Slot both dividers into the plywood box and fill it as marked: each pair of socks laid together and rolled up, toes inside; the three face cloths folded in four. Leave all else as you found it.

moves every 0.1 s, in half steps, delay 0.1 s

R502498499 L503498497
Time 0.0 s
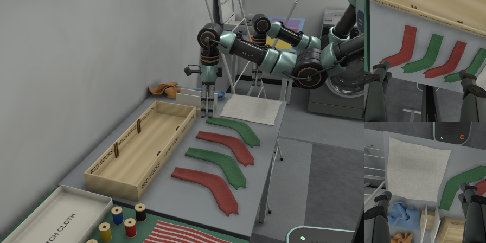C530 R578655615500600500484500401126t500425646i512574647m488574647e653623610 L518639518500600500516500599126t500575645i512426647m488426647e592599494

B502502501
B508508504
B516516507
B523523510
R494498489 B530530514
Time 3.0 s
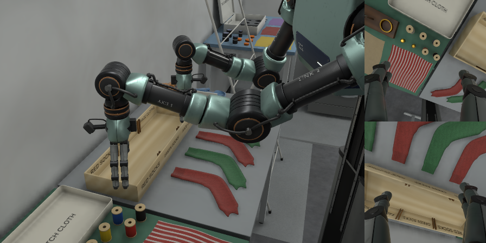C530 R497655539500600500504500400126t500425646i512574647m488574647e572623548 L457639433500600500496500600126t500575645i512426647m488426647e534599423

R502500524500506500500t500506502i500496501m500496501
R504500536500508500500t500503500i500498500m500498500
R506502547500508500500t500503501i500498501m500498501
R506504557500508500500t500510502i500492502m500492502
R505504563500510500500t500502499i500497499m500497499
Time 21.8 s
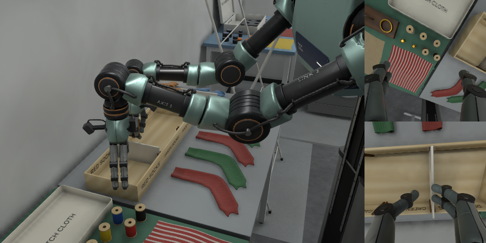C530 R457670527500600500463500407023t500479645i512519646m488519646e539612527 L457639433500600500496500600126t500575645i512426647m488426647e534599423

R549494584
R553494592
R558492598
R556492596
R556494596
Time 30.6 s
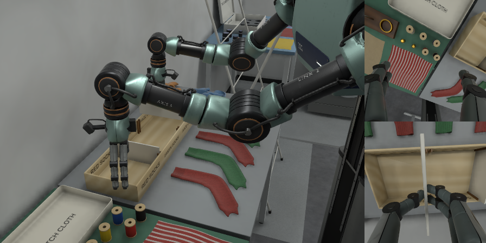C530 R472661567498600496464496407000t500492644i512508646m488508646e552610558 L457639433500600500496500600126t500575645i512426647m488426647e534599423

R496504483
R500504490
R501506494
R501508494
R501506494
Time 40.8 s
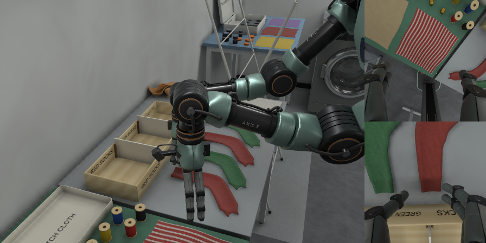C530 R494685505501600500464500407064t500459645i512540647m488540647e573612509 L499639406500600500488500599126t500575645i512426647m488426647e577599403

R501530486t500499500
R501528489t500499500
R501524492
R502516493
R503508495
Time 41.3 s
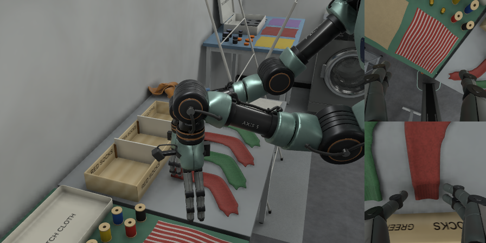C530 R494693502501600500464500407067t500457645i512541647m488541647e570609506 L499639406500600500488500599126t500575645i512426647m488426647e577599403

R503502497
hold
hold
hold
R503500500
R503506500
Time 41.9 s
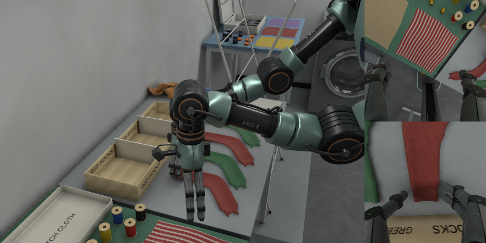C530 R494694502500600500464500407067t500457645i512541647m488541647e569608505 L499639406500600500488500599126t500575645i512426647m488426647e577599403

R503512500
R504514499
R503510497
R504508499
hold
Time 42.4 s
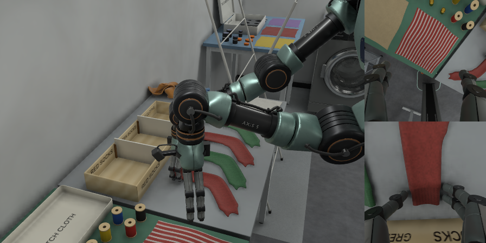C530 R494698502501600500464500407067t500457645i512541647m488541646e566605504 L499639406500600500488500599126t500575645i512426647m488426647e577599403

hold
hold
Rt500501500i500499500m500499500
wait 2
Rt500504500i500497500m500497500
Rt500507500i500495500m500495500
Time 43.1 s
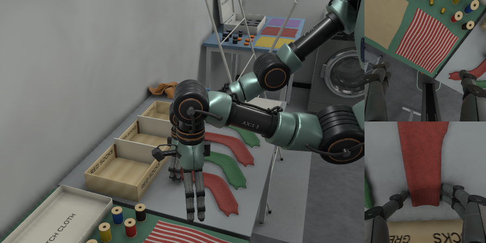C530 R493698502500600500464500407065t500459645i512541646m488541646e566605505 L500639405500600500488500599126t500575645i512426647m488426647e577599403

Rt500509499i500493500m500493500
Rt500509499i500492500m500492500
Rt500505500
Rt500501500
Ri500497500m500497500
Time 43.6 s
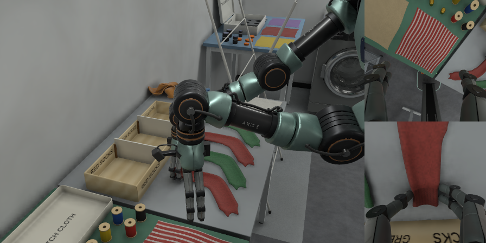C530 R493698502500600500464500407048t500468645i512533646m488533646e566605505 L499639405500600500488500599126t500575645i512426647m488426647e577599403

Rt500501500i500496500m500497500
Rt500505499i500494499m500494499
Rt500508499i500493499m500493499
Rt500507499i500493499m500493499
Rt500506499i500494499m500494499
Rt500505500i500494500m500494500
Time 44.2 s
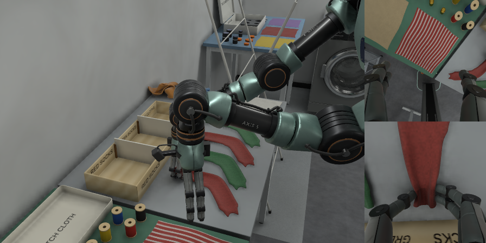C530 R493698502500600500464500407031t500476644i512525645m488525645e566605505 L499639406500600500488500599126t500575645i512426647m488426647e577599403

Rt500505500i500495500m500495500
Rt500504499i500496500m500496500
R504496499t500505499i500495500m500495500
hold
Rt500504500i500496500m500496500
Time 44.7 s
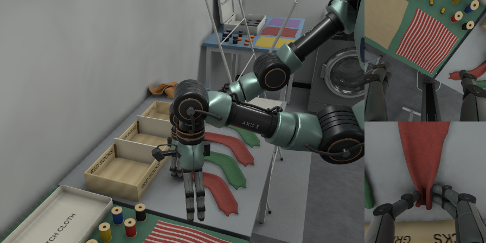C530 R494698502500600500464500407019t500482643i512518645m488518645e566605505 L499639406500600500488500599126t500575645i512426647m488426647e577599403

Rt500503500i500496500m500496500
Rt500503500
Rt500503500i500496500m500496500
Rt500503499
Rt500503499i500497499m500497499
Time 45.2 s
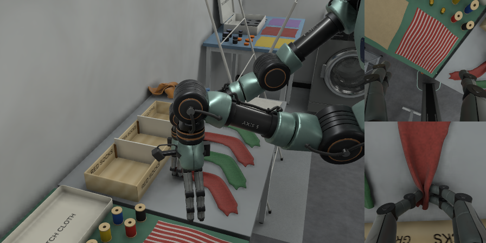C530 R494698502500600500464500407009t500487643i512513645m488513645e566605504 L499639406500600500488500599126t500575645i512426647m488426647e577599403

Rt500503499i500497499m500497499
hold
Rt500502500i500498500
Ri500498500m500498500
Rt500502500
Ri500498500m500498500
Rt500502500i500497500m500498500
Rt500503500m500497500
Ri500497499
Rt500504499i500496499m500497499
Rm500496499
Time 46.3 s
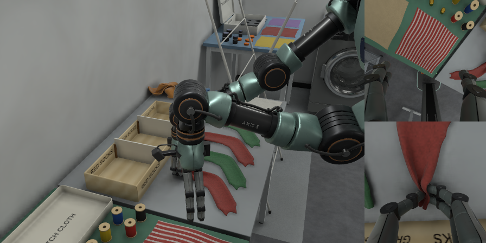C530 R493698502500600500464500407001t500491644i512509646m488509646e566605504 L499639406500600500488500599126t500575645i512426647m488426647e577599403

Rt500504499
hold
Ri500496499
Rt500505498m500496498
R506496501i500495498
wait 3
R506488498503500503500
R507480496504500505500
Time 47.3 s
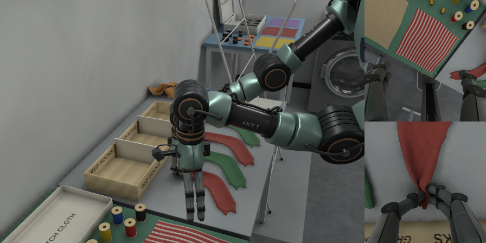C530 R494698502500600500464500407000t500491644i512509646m488509645e568607505 L499639406500600500488500599126t500575645i512426647m488426647e577599403

R512472495505500506500
R513462494506500508500
R515456493508500509500
R515452493509500511500
R514452491510500512500
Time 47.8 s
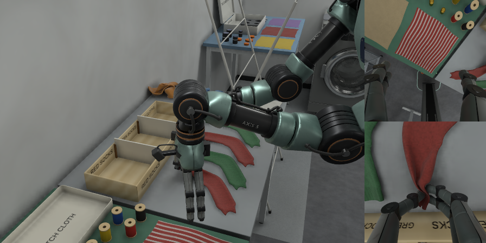C530 R496689501493600506464503407000t500491644i512509646m488509645e580617504 L500639406500600500488500599126t500575645i512426647m488426647e577599403

R512452493510500510500
R512450495510500510500
R510452497509500511500
R510452500509500511500
R510448500512502511500
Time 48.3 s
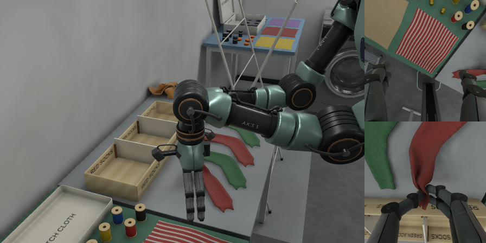C530 R498676500483597515464508407000t500491644i512509646m488509645e589622500 L499639406500600500488500599126t500575645i512426647m488426647e577599403

R512448498512502511500
R511448501509500511500m500496499
R511446501509500511500
R511446501510500510500
R511448501510500510500
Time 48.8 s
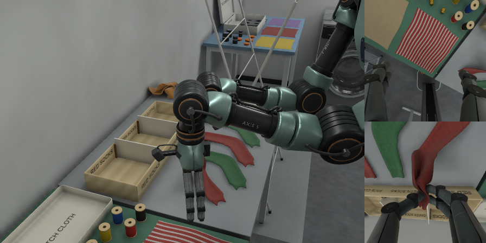C530 R501662500473593524462512408000t500491644i512509645m488509646e595624496 L499639406500600500488500599126t500575645i512426647m488426647e577599403

R513450503508500509500
R514448504506500508500
R515444506506500508500
R516442510507500505500
R519440513507500505500
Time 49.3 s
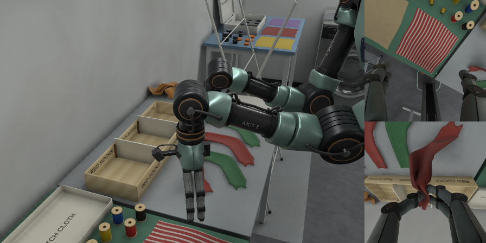C530 R503649501466589529461515409000t500491644i512509645m488509646e598625492 L499639406500600500488500599126t500575645i512426647m488426647e577599403

R520440515505500506500
R521442516505500506500
R522450518504500505500
R524456519505500503500
R524466519
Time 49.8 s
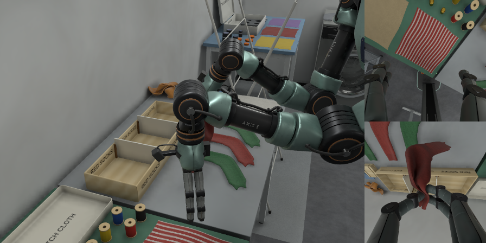C530 R508634506461586533461517410000t500491644i512509645m488509646e599625491 L499639405500600500488500599126t500575645i512426647m488426647e577599403

R525476518501502502500
R527486520
R531494521
R535498523
R540496526
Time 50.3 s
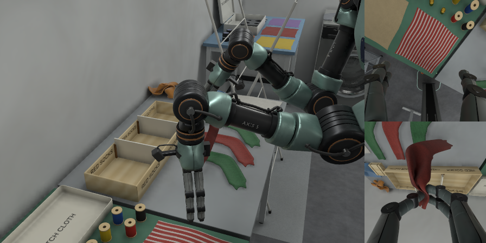C530 R515628511460585535460518410000t500491644i512509645m488509646e602627496 L499639405500600500488500599126t500575645i512426647m488426647e577599403

R541496528
R546496530
R546496530
R546498530
R546498530
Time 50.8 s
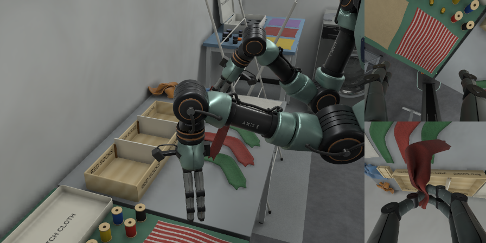C530 R527628520460585535460518410000t500491644i512509645m488509646e612629514 L499639406500600500488500599126t500575645i512426647m488426647e577599403

R544498525
R540496524
R536496522
R532498517
R527498514
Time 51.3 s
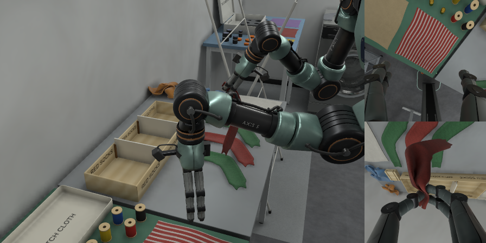C530 R538628527460585535460518410000t500491644i512509645m488509646e620624535 L500639406500600500488500599126t500575645i512426647m488426647e577599403

R519498510
R512498505
R508498501
hold
hold
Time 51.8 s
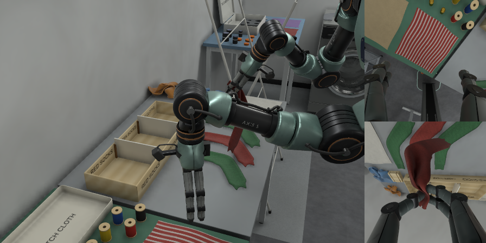C530 R541628529460585535460518410000t500491644i512509645m488509646e622621543 L499639406500600500488500599126t500575645i512426647m488426647e577599403

hold
hold
hold
hold
hold
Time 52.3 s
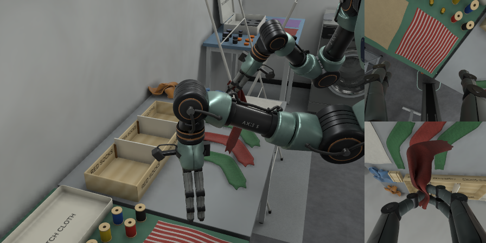C530 R541628529460585535460518410000t500491644i512509645m488509646e622621543 L499639406500600500488500599126t500575645i512426647m488426647e577599403

hold
R500498500
hold
R502498499
hold
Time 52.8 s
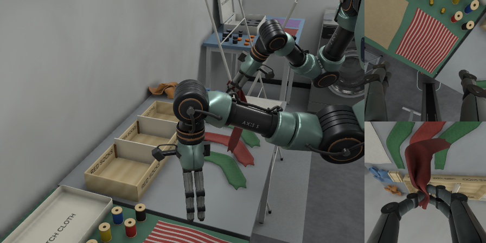C530 R541628529460585535460518410000t500491644i512509645m488509646e622621543 L499639406500600500488500599126t500575645i512426647m488426647e577599403

hold
hold
hold
hold
hold
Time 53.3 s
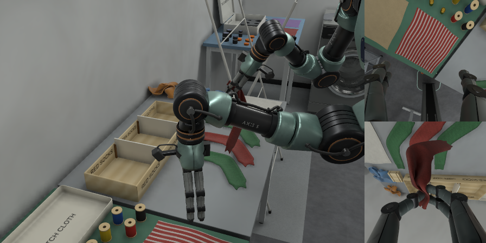C530 R541628529460585535460518410000t500491644i512509645m488509646e622621543 L499639406500600500488500599126t500575645i512426647m488426647e577599403

hold
hold
hold
hold
hold
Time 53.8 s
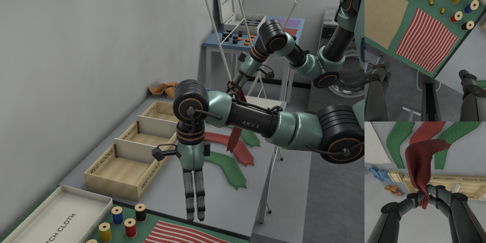C530 R541628529460585535460518410000t500491644i512509645m488509646e622621543 L499639406500600500488500599126t500575645i512426647m488426647e577599403

hold
hold
hold
hold
hold
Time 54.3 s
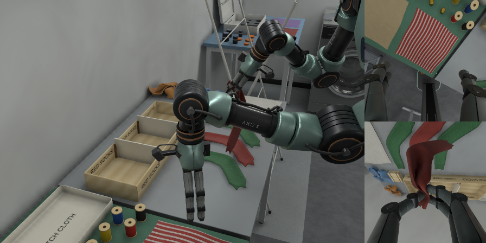C530 R541628529460585535460518410000t500491644i512509645m488509646e622621543 L499639406500600500488500599126t500575645i512426647m488426647e577599403

hold
hold
hold
hold
hold
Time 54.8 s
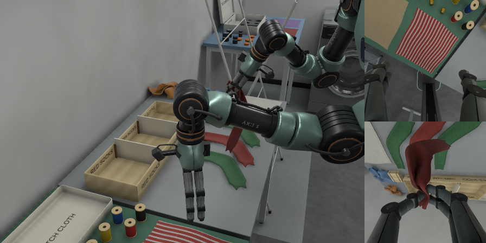C530 R541628529460585535460518410000t500491644i512509645m488509646e622621543 L499639406500600500488500599126t500575645i512426647m488426647e577599403

hold
hold
hold
hold
hold
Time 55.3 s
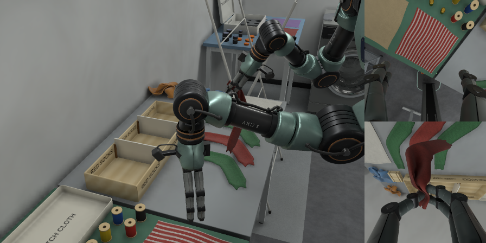C530 R541628529460585535460518410000t500491644i512509645m488509646e622621543 L499639406500600500488500599126t500575645i512426647m488426647e577599403

hold
hold
hold
hold
L504494499
R502500499e511494491 L504486499e499486498
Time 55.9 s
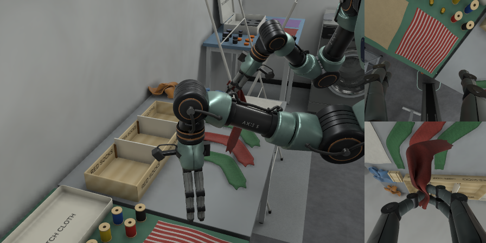C530 R541628529460585535460518410000t500491644i512509645m488509646e622621543 L500639406500600500488500599126t500575645i512426647m488426647e577599403

Re521484485 L502476499e499474498
Re524478482 L502470499e497466497
Re526476481 L503466497e499466498
R504498499e526472481 L503462497e499462498
Re526470481 L503464497e499462498
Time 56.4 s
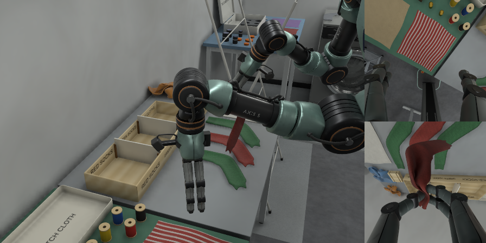C530 R541628529460585535460518410000t500491644i512509645m488509646e626616540 L499632406500600500488500599126t500575645i512426647m488426647e577593403

Re522472482 L503466497e499464498
Re517478486 L504470499e499470498
R502496499e511484488 L504478499e499478498
Re506490492 L502484499e497484500
hold
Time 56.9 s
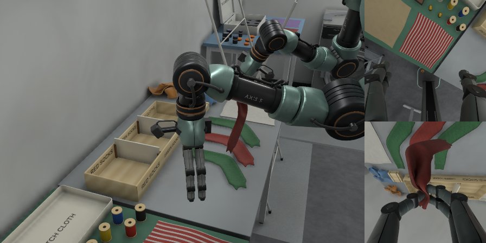C530 R541628529460585535460518410000t500491644i512509645m488509646e632609536 L500624406500600500488500599126t500575645i512426647m488426647e577585403

hold
hold
hold
R512498498
R520500496502500499500
R532502494502500496500 L504498499
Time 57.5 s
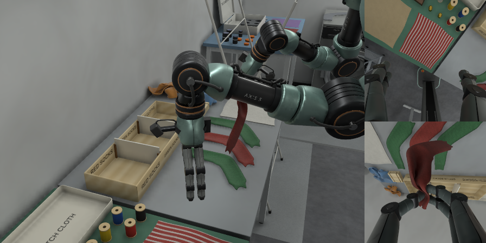C530 R542628529461585535460519410000t500491644i512509645m488509646e634609536 L499624406500600500488500599126t500575645i512426647m488426647e577584403

R542504494503502495500
R547506494503502495500
R549510493502502493500
R542508494502500493500
R536508493502500496500
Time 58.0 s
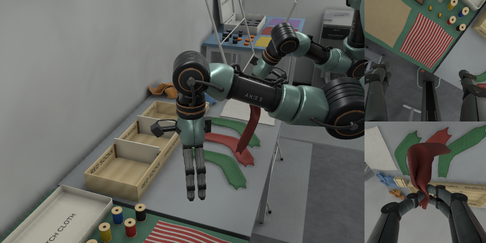C530 R554631528466586537460523411000t500491644i512509645m488509646e644609530 L500624406500600500488500599126t500575645i512426647m488426647e577584403

R530508496500502497500
R527510495
R523508494
R521508493
R519510495
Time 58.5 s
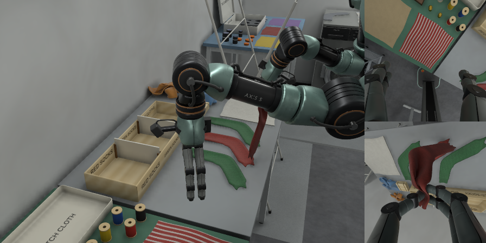C530 R560634526468587538460523411000t500491644i512509645m488509646e652607525 L500624406500600500488500599126t500575645i512426647m488426647e577584403

R517510496
R514512499499500498500
R508512501
R501516504
R496518508
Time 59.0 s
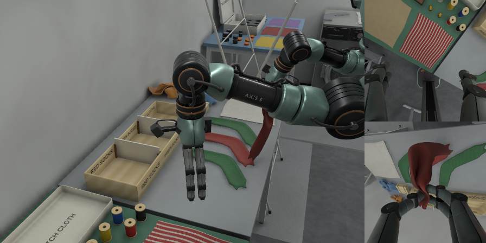C530 R563637526468587537460523411000t500491644i512509645m488509646e656606524 L500624406500600500488500599126t500575645i512426647m488426647e577584403

R489522512499500498500
R483524517
R480526519497500500500
R480524519
R478524518497500500500
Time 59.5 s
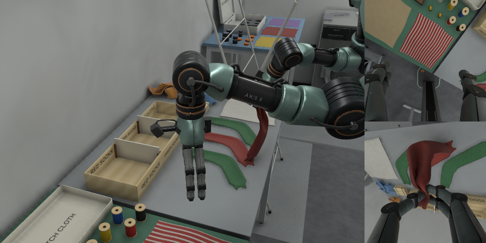C530 R558644531469588536460522411000t500491644i512508645m488509646e652604534 L499624406500600500488500599126t500575645i512426647m488426647e577584403

R478526518496500498500
R477528519495498497500
R475530523495498497500
R475530523496500498500
R477528522494500499500
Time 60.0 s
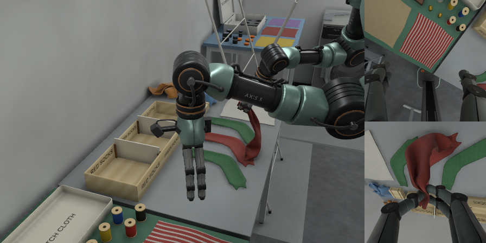C530 R551652536471590532461520410000t500491644i512508645m488509646e644602545 L500624406500600500488500599126t500575645i512426647m488426647e577584403

R480524519493500498500
R483520517
R486516511496500498500
R492510506
R497502503
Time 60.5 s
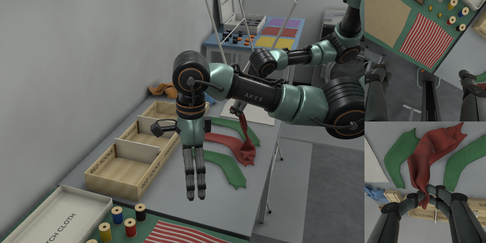C530 R546659541473592528461517409000t500491644i512508645m488509646e638600550 L500624406500600500488500599126t500575645i512426647m488426647e577584403

hold
hold
hold
R497500500
R493502504499498498500
